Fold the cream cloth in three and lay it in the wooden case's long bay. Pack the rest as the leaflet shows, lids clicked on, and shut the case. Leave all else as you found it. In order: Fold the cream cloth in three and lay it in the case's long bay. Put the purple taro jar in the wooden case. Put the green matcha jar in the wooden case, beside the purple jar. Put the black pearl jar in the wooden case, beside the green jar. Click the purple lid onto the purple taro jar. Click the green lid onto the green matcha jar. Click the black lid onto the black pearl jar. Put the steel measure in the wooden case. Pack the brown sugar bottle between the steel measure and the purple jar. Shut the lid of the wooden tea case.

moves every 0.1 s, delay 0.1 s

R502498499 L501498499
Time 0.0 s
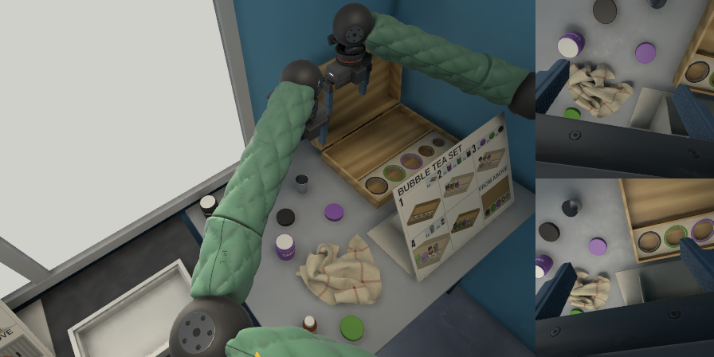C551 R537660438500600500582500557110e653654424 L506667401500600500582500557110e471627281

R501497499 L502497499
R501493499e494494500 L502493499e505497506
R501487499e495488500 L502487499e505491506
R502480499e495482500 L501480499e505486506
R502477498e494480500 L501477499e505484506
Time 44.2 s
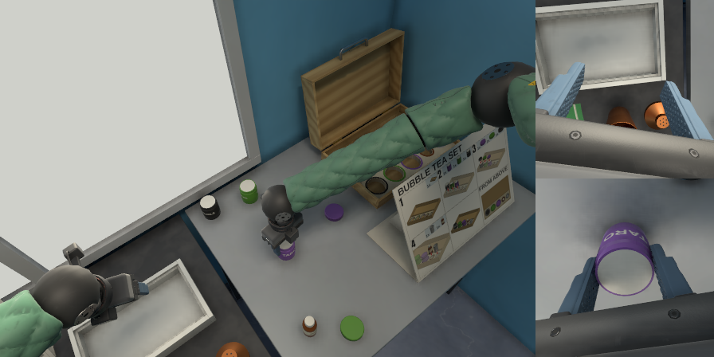C551 R490730370500600500572500569053e601614379 L409672315490594533596500529081e364573191

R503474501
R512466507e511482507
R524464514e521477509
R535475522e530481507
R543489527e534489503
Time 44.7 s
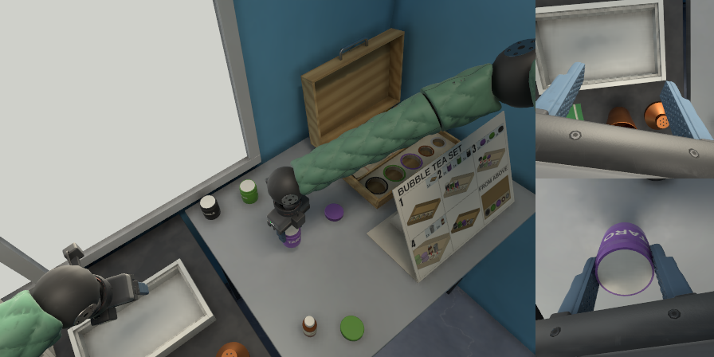C551 R497716374500600500572500569052e608605382 L409672315490594533596500529081e364573191

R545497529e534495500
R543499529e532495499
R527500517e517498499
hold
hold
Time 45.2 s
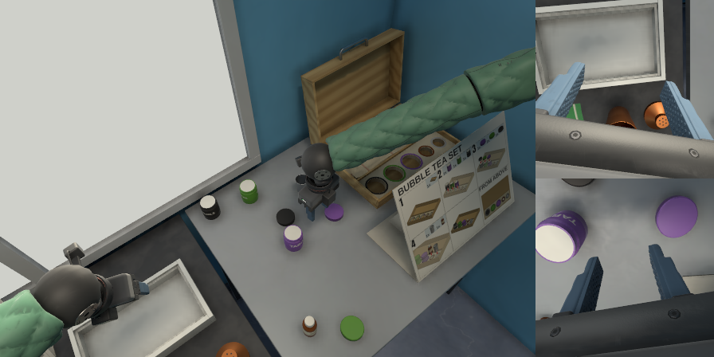C551 R515715387499600500572500569050e627600383 L409672315490594533596501529081e364573191

R491500493500500500534
R481501488
R471502482
R465502479e459510499
R468502482
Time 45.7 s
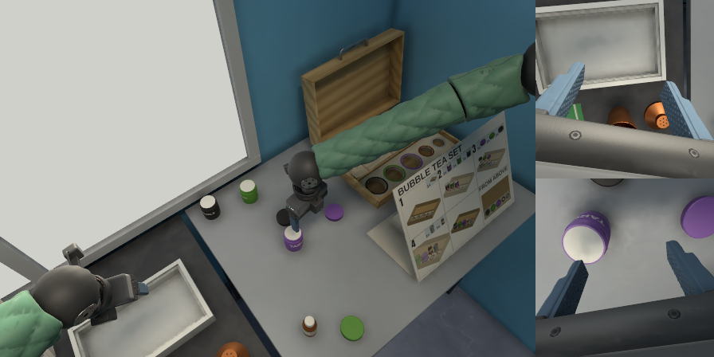C551 R505716381500600500572500569084e620603383 L409672315490594533596500529081e364573191

R476501486
R489500491500500500500
hold
R502499500
hold
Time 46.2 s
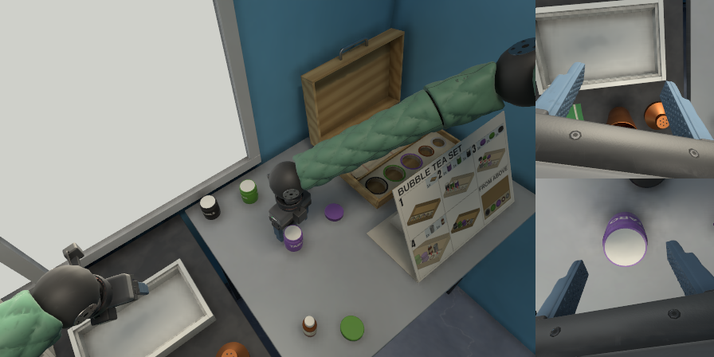C551 R496717376500600500572500569084e610605383 L409672315490594533596500529081e364573191

hold
hold
R500498499
R500498499
hold
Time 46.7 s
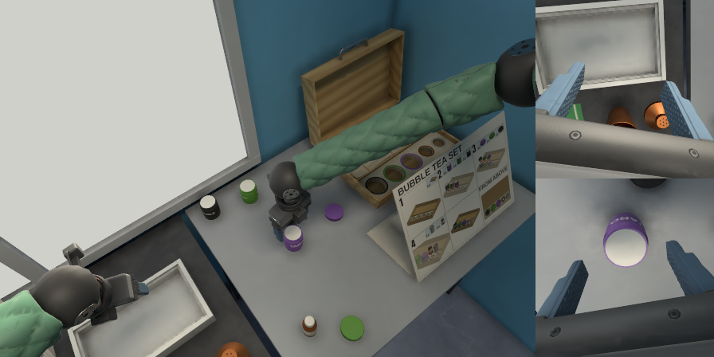C551 R496717376500600500572500569084e609605382 L409672315490594533596500529081e364573191

hold
R502506499
R502514500
R502520500
R501522500e488514495
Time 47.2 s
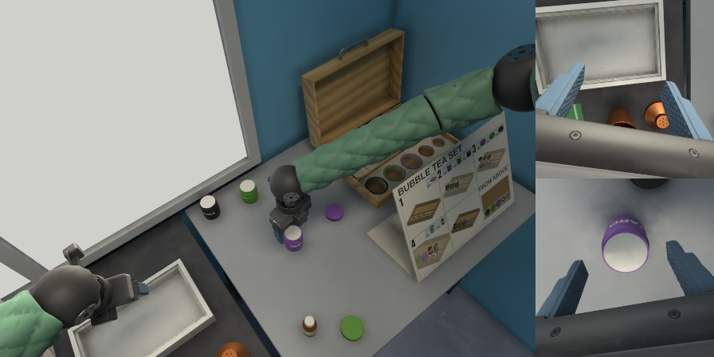C551 R496721376500600500572500569084e609607382 L409672315490594533596500529081e364573191

R501521499e487511496
R501516499e489511496
R502508499e494510496
R502501499
hold
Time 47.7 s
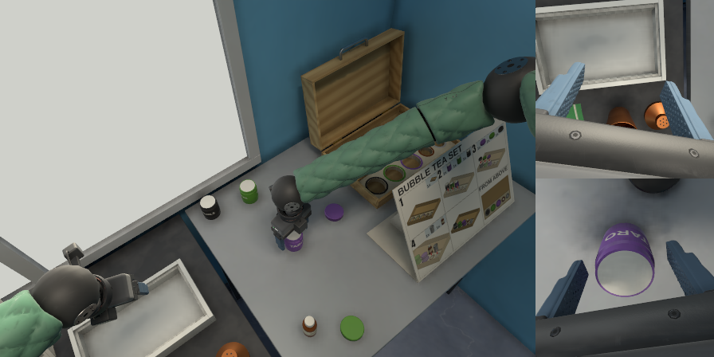C551 R496730376500600500572500569084e606612380 L409672315490594533596500529081e364573191

R501498499501500500462
hold
R501498500500500500500
R501499500
hold
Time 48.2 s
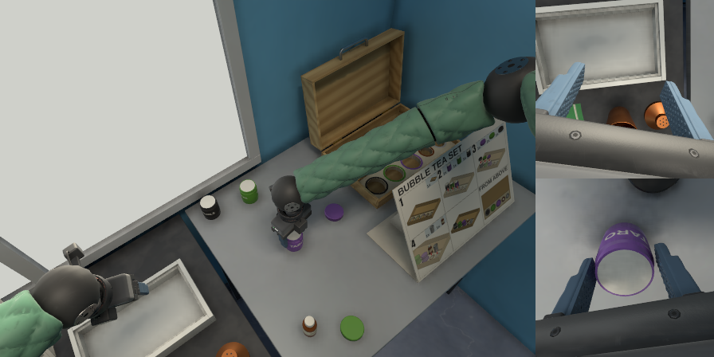C551 R496730377500600500572500569053e606612380 L409672315490594533596500529081e364573191

hold
R501497499
R501488499
R503476501
R511466506e509481507
R520463511 L502498499
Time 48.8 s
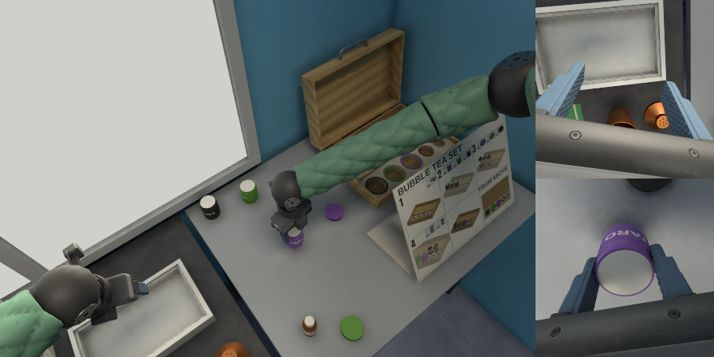C551 R497724377500600500572500569053e608610381 L409672315490594533596500529081e364573191

R531474519
R539488524e528489502
R543496527
R543497528
R543499527e530497497
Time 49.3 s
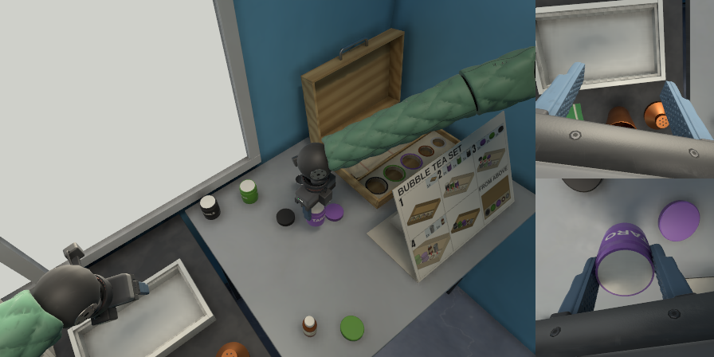C551 R515715389500600500572500569053e625600383 L409672315490594533596500529081e364573191

R543498527e528494497
R543498526e525493497
R543498527
R544498528
R544498528
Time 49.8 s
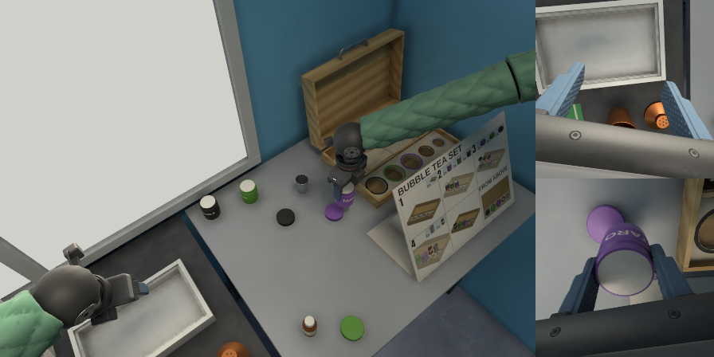C551 R538715404500600500572500569053e644596381 L409672315490594533596500529081e364573191

R544498528e521495495
R543498527e519495495
R543497528e519497494
R544498526e517500494
R544498527e516499494
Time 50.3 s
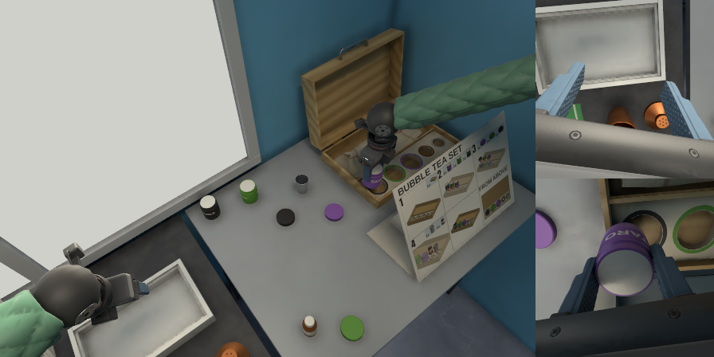C551 R561715420500600500572500569053e659593377 L409672315490594533596500529081e364573191

R544498527e513500495
R544498528e513500494
R544498528e511501495
R543498527e510501495
R541498526e507503496
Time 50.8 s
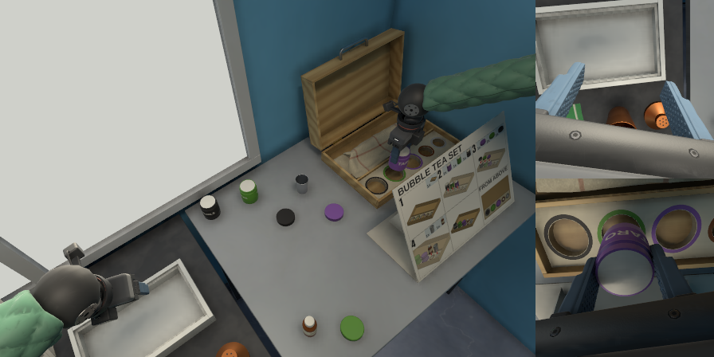C551 R584714435500600500572500569053e670591373 L409672315490594533596500529081e364573191

R534498521e504503497
R526498515
R515498508
hold
hold
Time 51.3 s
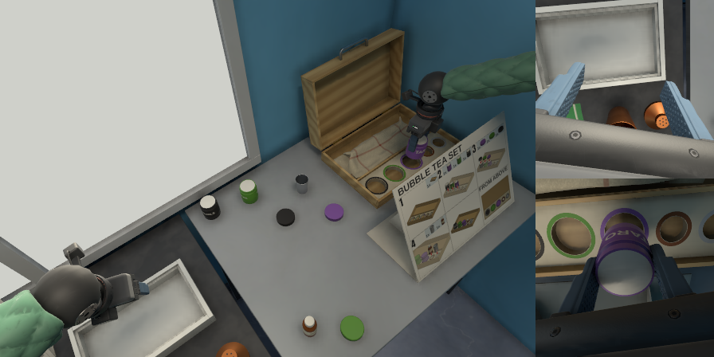C551 R598714444500600500572500569053e676590370 L409672315490594533596500529081e364573191

hold
hold
R501510499
R500521499
R500523499
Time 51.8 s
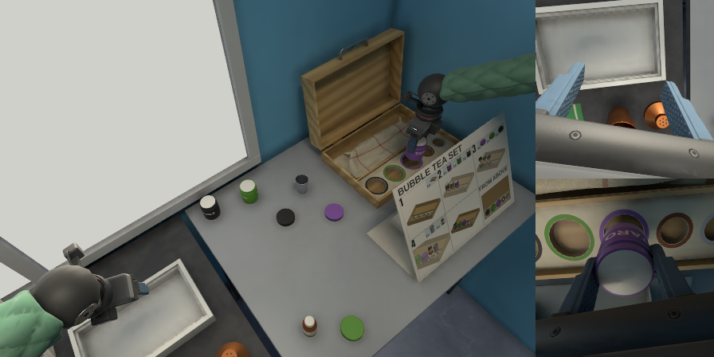C551 R598718444500600500572500569053e675592370 L409672315490594533596500529081e364573191

R501519500
R501518499e484513505
R501516499
R501509499
hold
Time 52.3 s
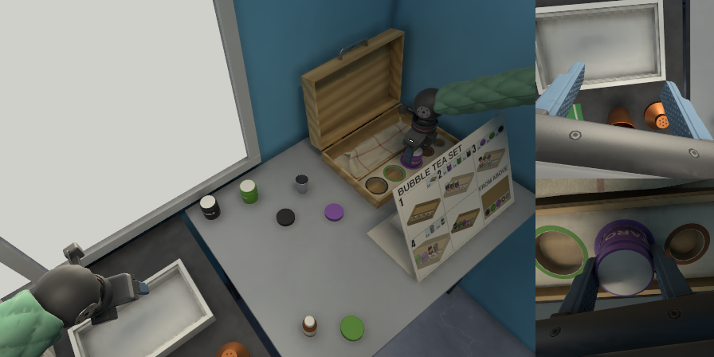C551 R597728444500600500572500569053e670598371 L409672315490594533596500529081e364573191

R501500499500500500504
hold
hold
hold
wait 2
R501500499500500500514
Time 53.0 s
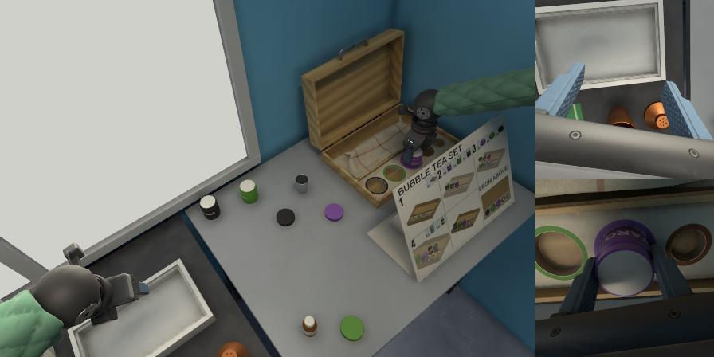C551 R597728444500600500572500569053e670598371 L409672315490594533596500529081e364573191

hold
hold
hold
R501491499
R501480499
R499466499
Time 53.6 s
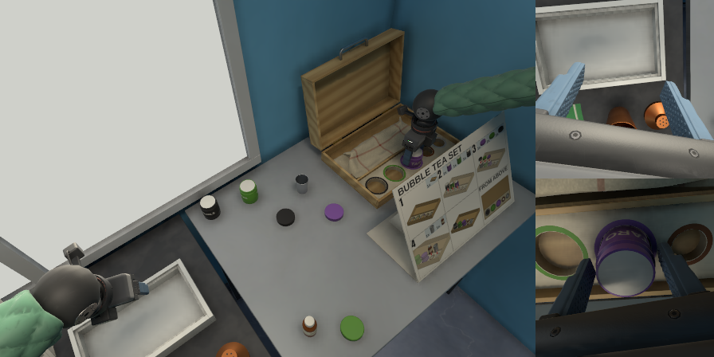C551 R597728444500600500572500569067e670598371 L409672315490594533596500529081e364573191

R494455498e504480503
R482455496e497479506
R467462494e484487511
R456476492500500500503e475495513
R450490491e465504516
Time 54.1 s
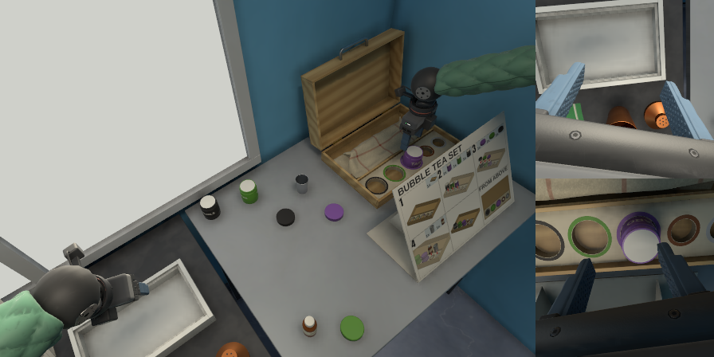C551 R589708443500600500572500569067e673587372 L409671315490594533596501529081e364573191

R447500490499500500505e458509517
R446503491e455511516
R448504491e455512514
R448504490e455513512
R449504490501500501503e454513511
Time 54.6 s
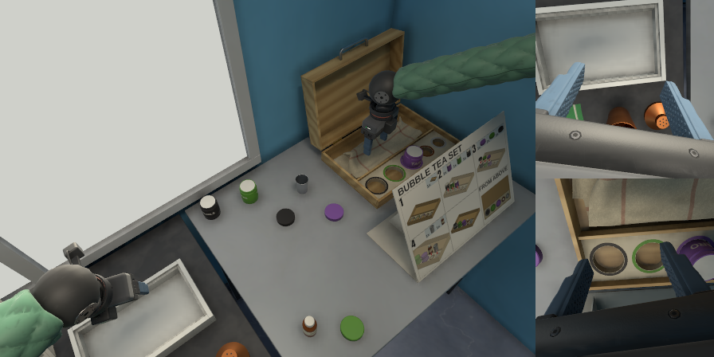C551 R560707438501600500573500569072e655589379 L409672316490594533596500529081e364573191

R448504490e453514509
R448504490e450514508
R447504490e447515507
R447504491500500500500e448513504
R448504491e447515502
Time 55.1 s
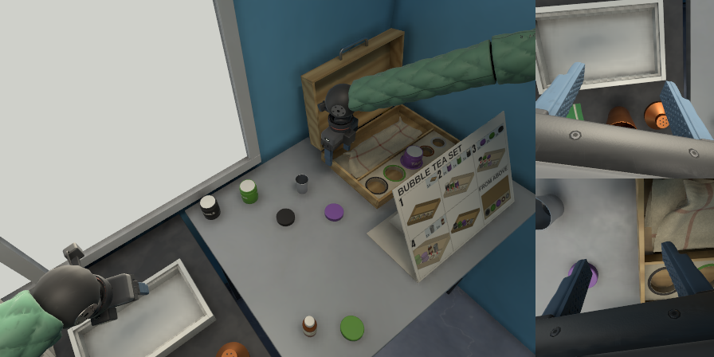C551 R531710433500600500573500569075e632594384 L409672315490594533596500529081e364573191

R449504491500500500504e448515499
R449504490e446516497
R448504490500500500505e445515494
R449503491e444515492
R449503491e442515490
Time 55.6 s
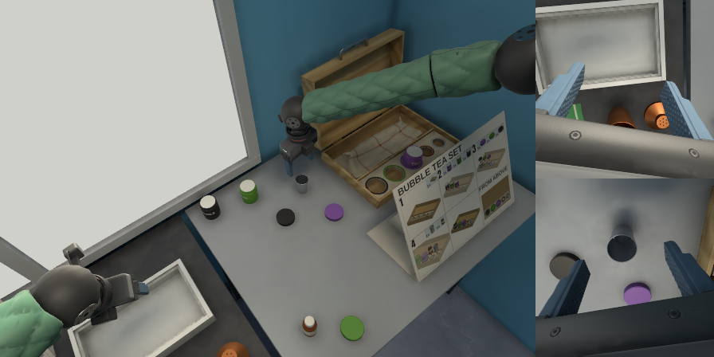C551 R502713429501600499573500569080e606600384 L409672315490594533596500529081e364573191

R448504490e441516486
R448504490501500501503e439517484
R449503491e440517480
R454503492e441516478
R463503492e446514479
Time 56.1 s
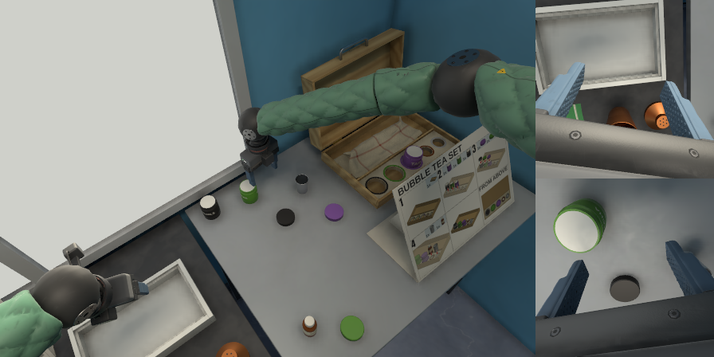C551 R473716424500600500573500569083e579606378 L409672315490594533596500529081e364573191

R476501495e461512482
R491498498
hold
hold
R502498499
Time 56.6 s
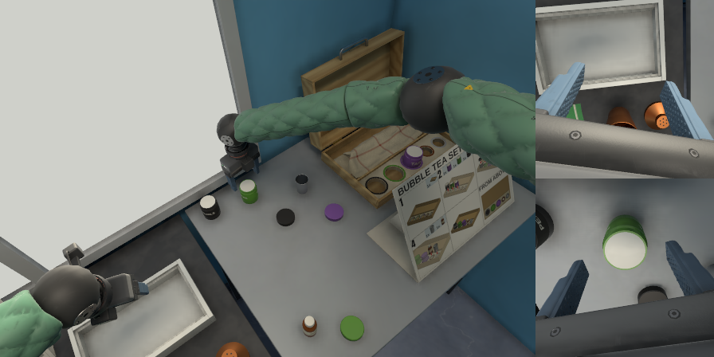C551 R461717422500600500573500569083e567608373 L409672315490594533596500529081e364573191

hold
hold
R501498498
hold
hold
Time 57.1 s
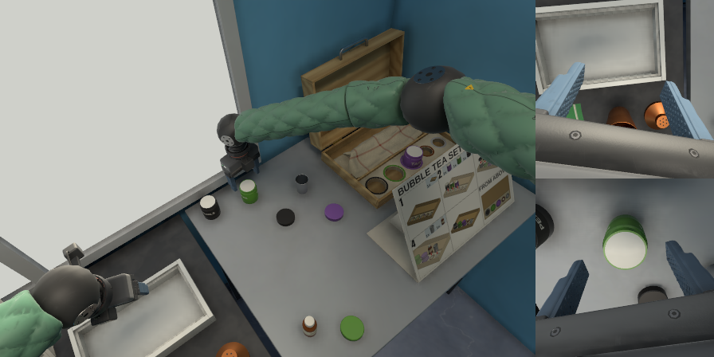C551 R461717422500600500573500569083e567608373 L409672315490594533596500529081e364573191

hold
R502505499
R502513499
R502519498
R502520498
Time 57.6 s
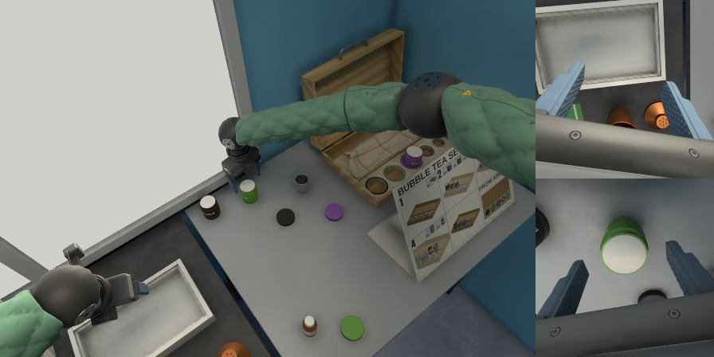C551 R461721422500600500573500569083e566610372 L409672315490594533596500529081e364573191

R502519498
R503516498
R502508498
hold
hold
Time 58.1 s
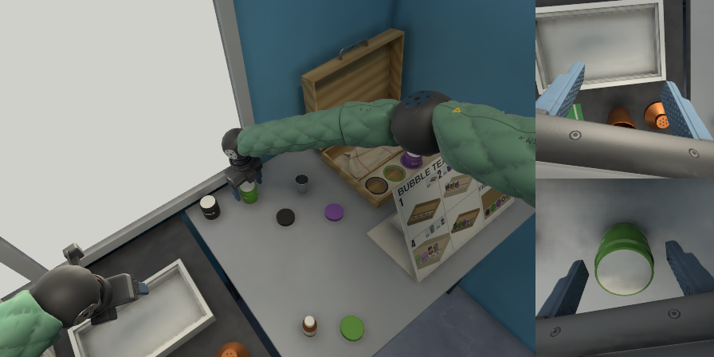C551 R461730421500600500573500569083e563617368 L409672315490594533596500529081e364573191

R502498499500500500463
hold
hold
hold
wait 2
R502495499
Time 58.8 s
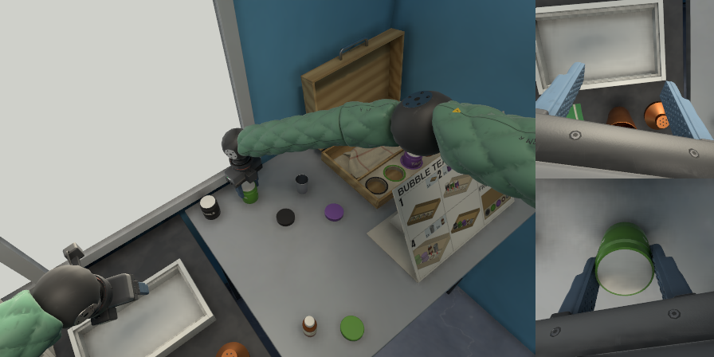C551 R462730421500600500573500569052e563617368 L409672315490594533596500529081e364573191

R502486499e490496498
R502474500e496488503
R506460500e506480510
R514454500e514477515
R526455502500498500500
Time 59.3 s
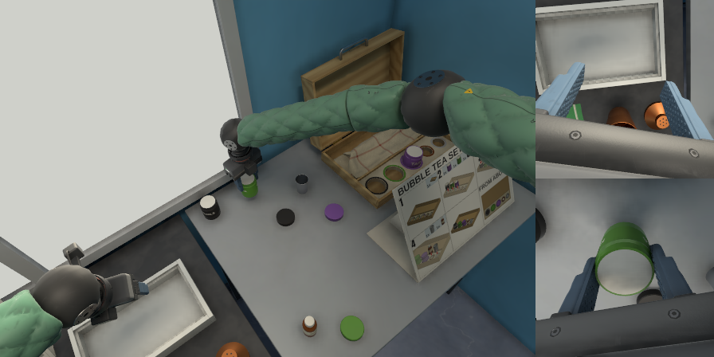C551 R463718421500600500573500569052e568610373 L409672315490594533596500529081e364573191

R538466503500497500500
R547481504499497500500
R553492504499497500500e538494510
R554499504500497500500e538496507
R552501504500496500500e535499505
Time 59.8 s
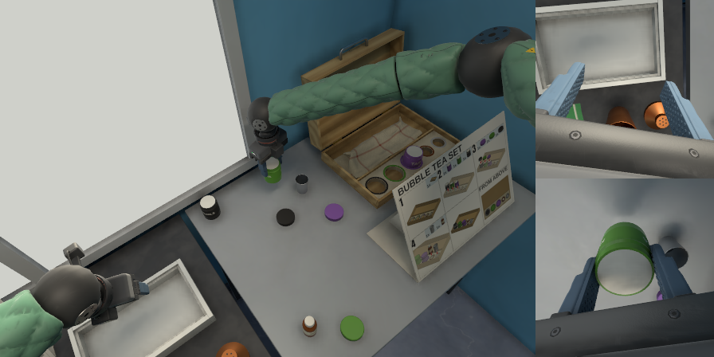C551 R486707424500600500569500572052e592598383 L409672315490594533596500529081e364573191

R553503504500496500500e536502503
R554502504500497500500e537500502
R554502504500497500500
R553503504500497500500
R553503504499497500500e534502497
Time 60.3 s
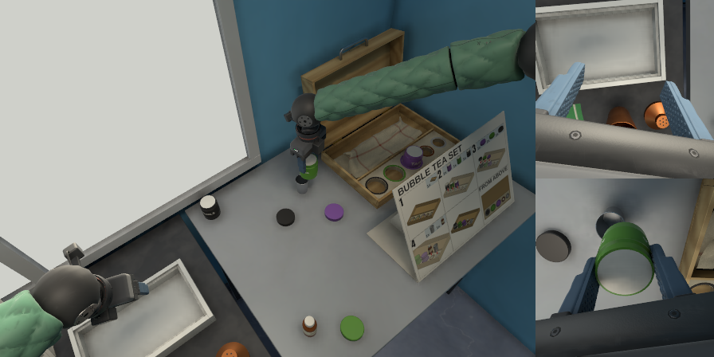C551 R514709426500600501564500577052e618595385 L409672315490594533596500529081e364573191

R554502504499497499500e534499496
R553502504500497500500e532499496
R552502504500497500500e533499494
R554502504500496500500e533500493
R553503504500496500500e531500492
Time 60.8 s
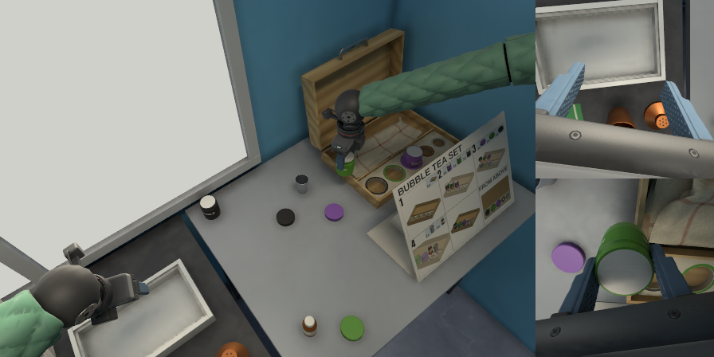C551 R542711429500600500559500581052e641593383 L409672315490594533596500529081e364573191

R552503504500497500500e530501491
R552502505500497500500e530500490
R552502504500497500500e527500491
R551502504500497500500e526500490
R541502503500498500500e519501492
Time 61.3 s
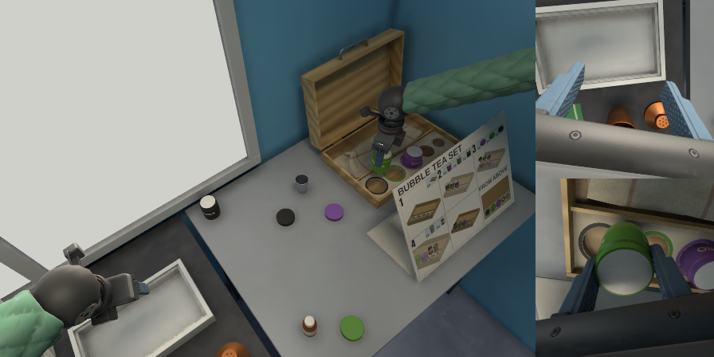C551 R570713432500600500554500584052e661591377 L409672315490594533596500529081e364573191

R532501502500498499500
R518500501
hold
hold
hold
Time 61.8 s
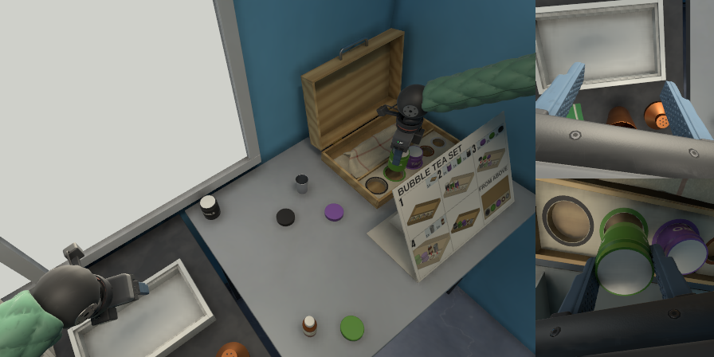C551 R581714433500600500552500585052e670590373 L409672315490594533596500529081e364573191

hold
R502498499
hold
R502498500
hold
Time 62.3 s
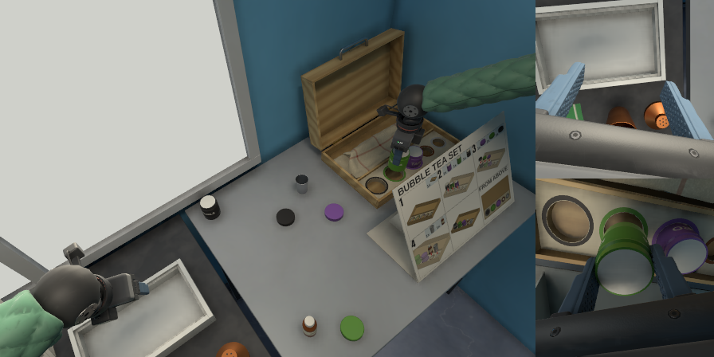C551 R581714433500600500552500585052e670590373 L409672315490594533596500529081e364573191

hold
R501499499
hold
R502504499
R501514498
R501521498
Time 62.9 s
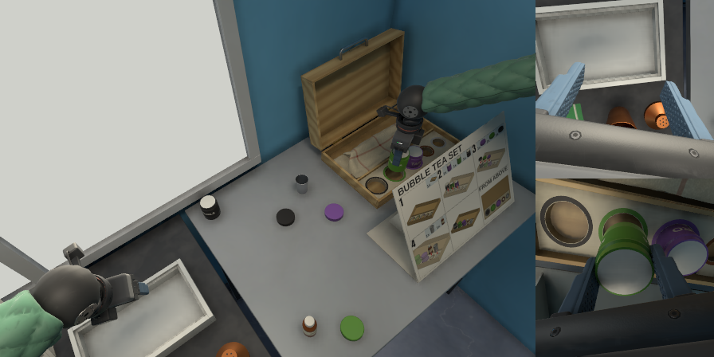C551 R582716433500600500552500585052e670590373 L409672315490594533596500529081e364573191

R500522499
R500519500
R501518499e487513502
R502513498e489508502
R501505499
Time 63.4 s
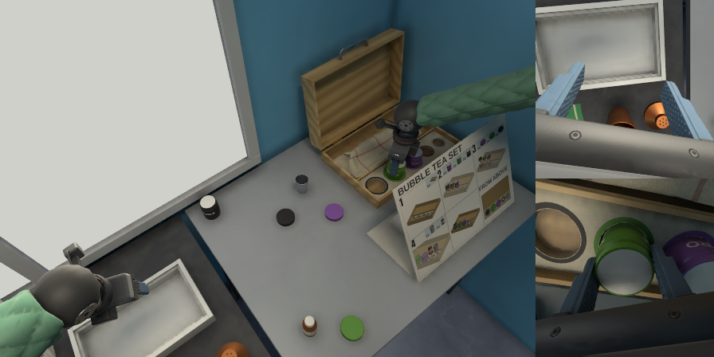C551 R581728433501600500552500585052e666597374 L409672315490594533596500529081e364573191

hold
hold
hold
R501500499500500501515
hold
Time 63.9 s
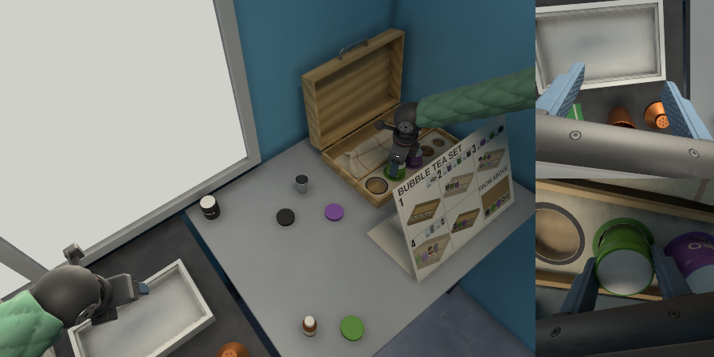C551 R581728433501600500552500585052e665598374 L409672315490594533596500529081e364573191

hold
hold
R501492499
R501481499
R499469499
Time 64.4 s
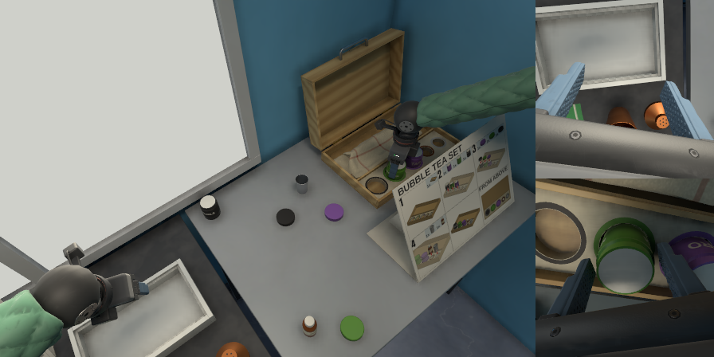C551 R581727433500600500552500585067e666597374 L409672315490594533596500529081e364573191

R495458499e503481503
R486456497e496481506
R472462495501500501500e488487508
R461474493501500501503e477496511
R455488492500500501500e468502513
